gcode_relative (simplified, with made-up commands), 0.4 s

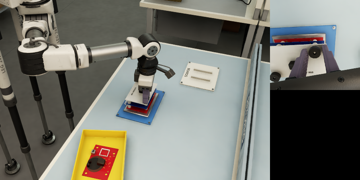R 737 49 83, 0 0 -100, 45 -90 0, 30. Base. Camera 1214 -689 837, -45 63 -63, 81 59 1

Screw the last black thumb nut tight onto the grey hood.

G91 G1 X0.0 Y-0.1 Z0.3 A0.0 B0.0 C44.2 S30.2
